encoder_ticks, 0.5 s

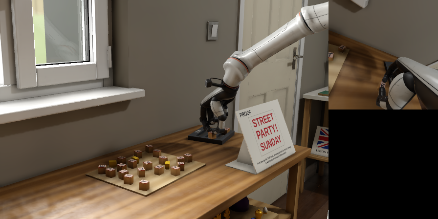R joints 18 12 111 -31 33 30, 616 -202 816, -6 6 -100, 77 -63 -9, 7, tips 24 46 155, 26 85 157, 9 64 89, -14 60 80, -32 60 73. Torso joints 349. Base. Camera 179 1162 1218, 42 -88 -21, -90 -43 1
2255,2187,3306,1693,2429,2390,7,24,46,155,26,85,157,9,64,89,-14,60,80,-32,60,73,349,0,0,2048

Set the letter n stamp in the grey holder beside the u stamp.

2390,2259,3205,2058,2436,1790,0,26,59,150,28,73,151,9,63,90,-14,61,79,-31,60,73,349,0,0,2048
